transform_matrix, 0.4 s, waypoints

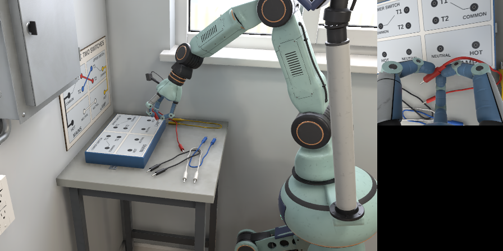R 500 -94 892, 46 14 -87, -51 -77 -40, 6, tips 0 -18 132, 7 5 131, -4 4 131. Base. Camera 167 1156 1465, 15 -89 -43, -99 -17 1
matrix: 0.726 -0.508 0.464 0.500 -0.627 -0.766 0.143 -0.094 0.283 -0.395 -0.874 0.892; gripper: 0.006; thumb: 0.000 -0.018 0.132; index: 0.007 0.005 0.131; middle: -0.004 0.004 0.131
base: 0.000 0.000 0.000

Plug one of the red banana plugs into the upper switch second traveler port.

matrix: 0.767 -0.169 0.619 0.549 -0.337 -0.927 0.164 -0.085 0.546 -0.335 -0.768 0.902; gripper: 0.000; thumb: 0.000 -0.009 0.127; index: -0.002 -0.001 0.124; middle: 0.004 -0.003 0.124
